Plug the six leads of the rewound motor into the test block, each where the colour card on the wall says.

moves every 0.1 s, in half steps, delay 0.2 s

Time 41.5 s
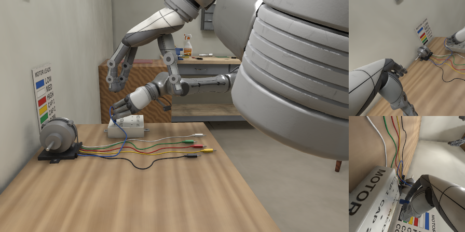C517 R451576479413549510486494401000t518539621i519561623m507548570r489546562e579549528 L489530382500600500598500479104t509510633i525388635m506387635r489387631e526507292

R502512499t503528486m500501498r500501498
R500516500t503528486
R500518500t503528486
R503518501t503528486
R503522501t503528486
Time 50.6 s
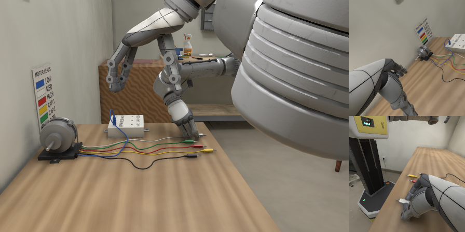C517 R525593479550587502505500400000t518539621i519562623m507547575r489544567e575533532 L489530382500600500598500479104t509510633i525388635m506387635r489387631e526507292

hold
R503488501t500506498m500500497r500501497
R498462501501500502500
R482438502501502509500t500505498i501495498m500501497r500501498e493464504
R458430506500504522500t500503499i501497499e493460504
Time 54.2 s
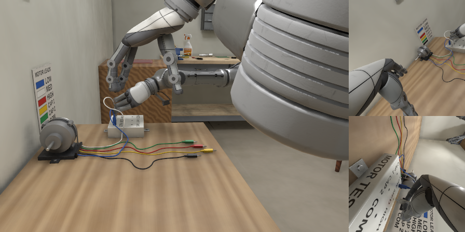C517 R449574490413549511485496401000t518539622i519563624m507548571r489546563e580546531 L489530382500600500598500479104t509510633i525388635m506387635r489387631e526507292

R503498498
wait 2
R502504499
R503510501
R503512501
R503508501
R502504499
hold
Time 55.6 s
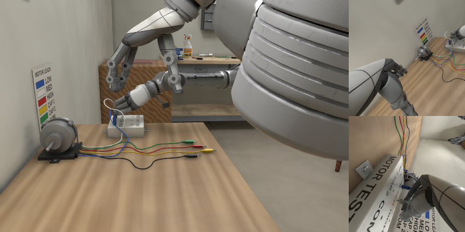C517 R449576490413549511485496401000t518539622i519562623m507548571r489545564e580547531 L489530382500600500598500479104t509510633i525388635m506387635r489387631e526507292

R502504499t503529485i505473481m499501499r500501499
R502510499t503529485i505472481m500501498r500501498
R502514499t504529485i506473481m500501498
R502514499t504529485m500500498r500501499
R502516499t504529485
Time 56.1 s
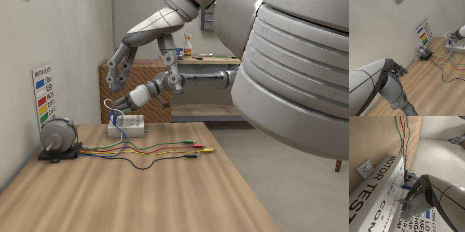C517 R449577490413549511485496401000t518540622i519561623m507548570r489546562e580547531 L489530382500600500598500479104t509510633i525388635m506387635r489387631e526507292

R502518499t504529485i506474482
R502522499t504530485r500500499
R502520499t504530485
Rt504530485
Rt503529485
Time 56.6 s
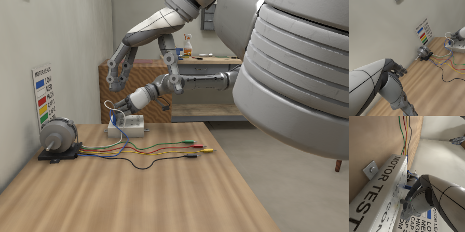C517 R449579491413548511485495401000t518540621i519561623m507548568r489547561e580548530 L489530382500600500598500479104t509510633i525388635m506387635r489387631e525507292

Rt503529485
Rt503529485
R502518499t503529485
R502512499t503529485
R502506499t503529485
R502500499t503529485
R503494498t503529485
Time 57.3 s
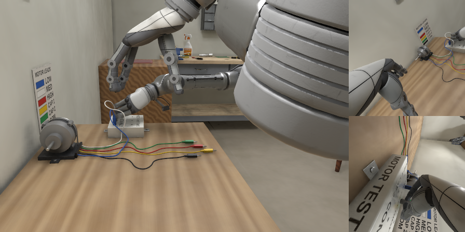C517 R449579491413548511485495401000t518540621i519561622m507548568r489547560e580548530 L489530382500600500598500479104t509510633i525388635m506387635r489387631e525507292

R503494498t503529485
Rt503529485
R502494499t503529485
Rt503525489i505477486m500501499
Rt502520492i504482490m500501498r500501499
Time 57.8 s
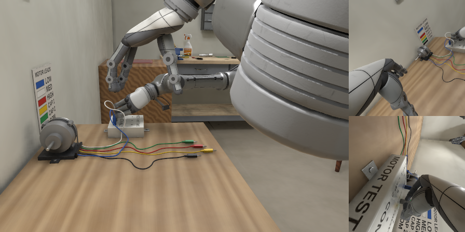C517 R449579491414549511485496401000t518540621i519561623m507548568r489547560e580548530 L489530382500600500598500479104t509510633i525388635m506387635r489387631e526507292

R503500498t501517494i503485492
R503504498t501514494i502487493
R502506499t500505498i501495498m500500501r500499501
R502506499t500500499i500499500
Rt500499500i500501500
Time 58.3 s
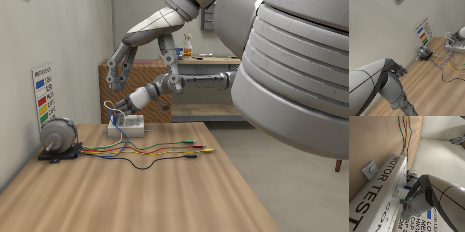C517 R449579490413549511485495401000t518540622i519561623m507549566r489547559e580548530 L489529382500600500598500479104t509510633i525388635m506387635r489387631e526507292

hold
hold
Rt500498500i500503500
Rt499494500i499507500m500499504r500499503
Rt499493500i499509500m500498508r500498506
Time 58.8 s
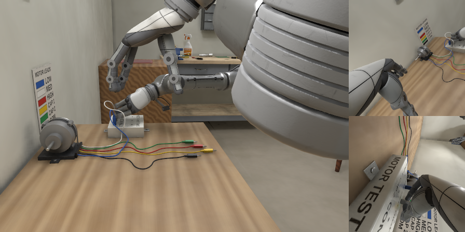C517 R449579491413549511485495401002t518538622i519562623m507549567r489546560e580548530 L489530382500600500598500479104t509510633i525388635m506387635r489387631e526507292

R507496496t500496500i499509500m500498508r500497507
R523478492t500499500i499509501m500498505r500498507
R542460487501500494500m500499504
R557456481500500486500i499505501m500500504r500500503
R562462478499498474500i500498500
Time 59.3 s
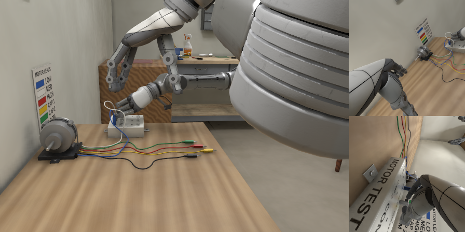C517 R452577490414549511485496401011t517532622i518572623m507546576r489543569e582548532 L489530382500600500598500479104t509510633i525388635m506387635r489387631e525507292

R560472471498496465500i500496500
R554480469498496461500r500500501
R551484468499496460500
R551484468498496458500i500499500
R552486470498496458500
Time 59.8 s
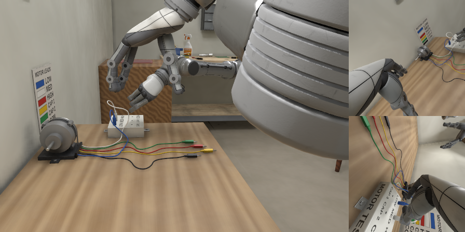C517 R466571484427567509486498401011t517532622i518571623m507547580r489543571e585539537 L489530382500600500598500479104t509510633i525388635m506387635r489387631e526507291

R551488468497496459500
R551490468497494459500
R551494468498494458500
R550500467498496458500
R549502465498496458500
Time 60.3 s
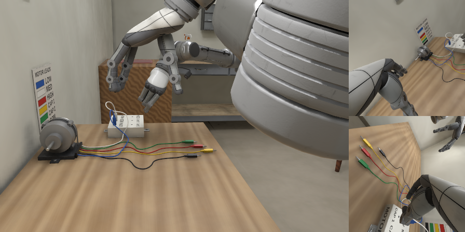C517 R481569475458590505490501401010t517532622i518570623m507547580r489543571e581530537 L489530382500600500598500479104t509510633i525388635m506387635r489387631e526507292

R549506465497496459500
R548510468497496459500
R548514468498496458500
R548518468499496460500
R549520465498496461500e471504474
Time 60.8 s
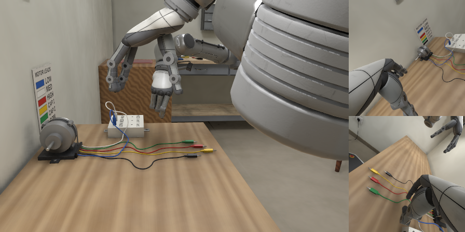C517 R493571467489599502493501400010t517532622i518570623m507547580r489543571e574526533 L489530382500600500598500479104t509510633i525388635m506387635r489387631e526507292

R547522466498496461500e469504472
R547524466498496461500
R545526467498496461500
R545530470499496462500
R544536475498496465500
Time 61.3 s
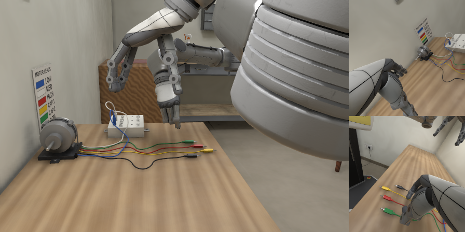C517 R508577458528596501498501400010t517532622i518570623m507547580r489543571e567527527 L489530382500600500598500479104t509510633i525388635m506387635r489387631e526507292

R539542486499498474500
R530540494499498484500
R514524500
R506506501499500498500
hold
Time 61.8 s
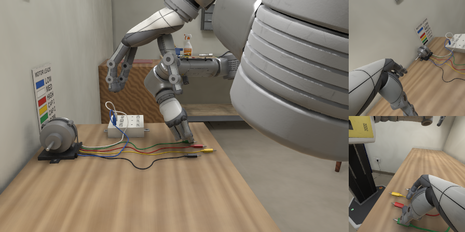C517 R518586453549587501501500400010t517532622i518570623m507547580r489543571e565534522 L489530382500600500598500479104t509510633i525388635m506387635r489387631e526507292

hold
R502498499
hold
R519502499
R538506499
R539518500
R524528500500502500500
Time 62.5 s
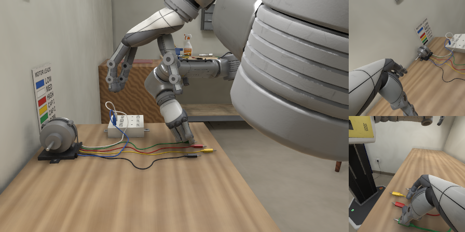C517 R519587453550587500501500400010t517532622i518570623m507547580r489543571e565535523 L489530382500600500598500479104t509510633i525388635m506387635r489387631e526507292

R502526499
R483512500
R481504501
R497506502
hold
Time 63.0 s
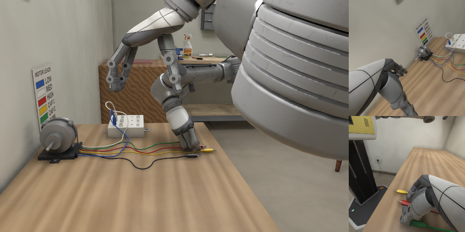C517 R523592453550587500500500400010t517532622i518570623m507547580r489543571e568538524 L489530382500600500598500479104t509510633i525388635m506387635r489387631e526507292

Rt500499501
R504504502t500502500i500498500r500500499
Rt500504499i501495498m500500498r500500497
Rt500507499i501493498m500500496
Rt500506499i501494498r500500497
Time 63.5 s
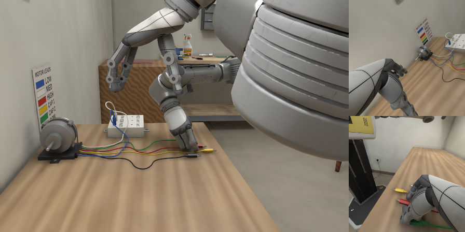C517 R522593453550587500500500400009t517533622i518570623m507547580r489543571e567539524 L489530382500600500598500479104t509510633i525388635m506387635r489387631e526507292

Rt500505499i500496499m500500497r500500497
Rt500505499i500496499m500500497r500500497
Rt500505500m500500497r500500497
Rt500504500m500500497r500501497
Rt500504499i501496499m500500497r500501497
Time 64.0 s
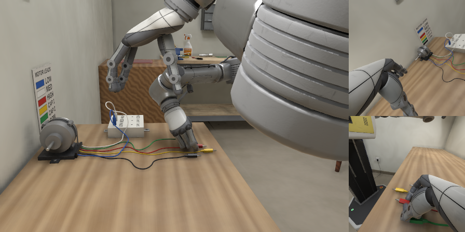C517 R522593454550587500500500400000t518538620i519563621m507547574r489543566e568539524 L489530382500600500598500479104t509510633i525388635m506387635r489387631e526507292

Rt500505499m500500497r500501497
Rt500505499m500501497r500501498
Rt500505499r500501498
Rt500505499i500496499m500501499r500501499
Rt500505499m500501499r500502499
